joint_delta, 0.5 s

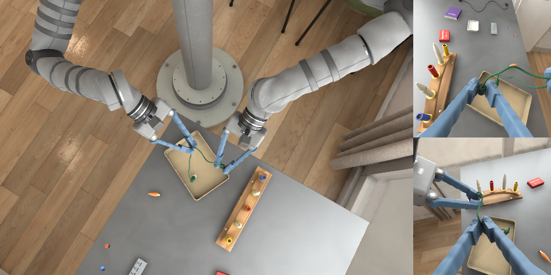R joints 44 34 -44 120 -148 80 -14, 554 -18 1004, 47 64 -61, 81 -59 0, 1. L joints 100 42 -119 115 -151 40 58, 604 71 957, 60 -45 -66, -60 -80 0, 12. Camera 695 30 1826, -20 0 -98, 5 100 -1

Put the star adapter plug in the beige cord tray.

R406545465588423491547499 L509464476534512560509488
